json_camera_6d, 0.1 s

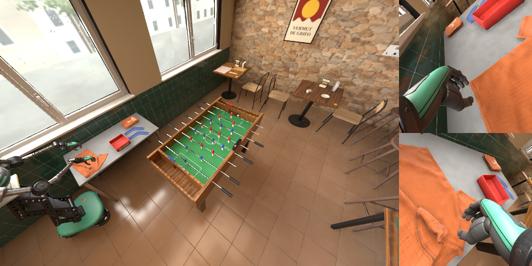R -1299 354 1594, 6 72 69, 9 -69 72, 32, tips 15 23 124, 21 70 125, 4 70 125, -13 70 122, -28 72 109. L -1594 206 1754, 6 66 75, -58 63 -51, 32, tips 15 -24 125, 21 -70 125, 4 -70 125, -13 -70 122, -28 -73 109. Base. Camera 1436, -6 -67 -74
{"right": {"position": [-1.299, 0.354, 1.594], "rotation": [-0.994, -0.019, 0.103, 0.088, -0.691, 0.718], "gripper": 0.032, "thumb": [0.015, 0.023, 0.124], "index": [0.021, 0.070, 0.125], "middle": [0.004, 0.070, 0.125], "ring": [-0.013, 0.070, 0.122], "little": [-0.028, 0.072, 0.109]}, "left": {"position": [-1.594, 0.206, 1.754], "rotation": [0.813, 0.401, -0.423, -0.579, 0.633, -0.514], "gripper": 0.032, "thumb": [0.015, -0.024, 0.125], "index": [0.021, -0.070, 0.125], "middle": [0.004, -0.070, 0.125], "ring": [-0.013, -0.070, 0.122], "little": [-0.028, -0.073, 0.109]}, "base": [0.000, 0.000, 0.000]}

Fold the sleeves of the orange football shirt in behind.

{"right": {"position": [-1.319, 0.380, 1.583], "rotation": [-0.997, 0.007, 0.073, 0.050, -0.666, 0.744], "gripper": 0.032, "thumb": [0.015, 0.023, 0.124], "index": [0.021, 0.071, 0.125], "middle": [0.004, 0.070, 0.125], "ring": [-0.013, 0.071, 0.122], "little": [-0.028, 0.072, 0.109]}, "left": {"position": [-1.588, 0.203, 1.762], "rotation": [0.822, 0.391, -0.414, -0.566, 0.639, -0.521], "gripper": 0.031, "thumb": [0.015, -0.023, 0.124], "index": [0.021, -0.071, 0.125], "middle": [0.004, -0.070, 0.125], "ring": [-0.013, -0.069, 0.122], "little": [-0.028, -0.072, 0.110]}, "base": [0.000, 0.000, 0.000]}
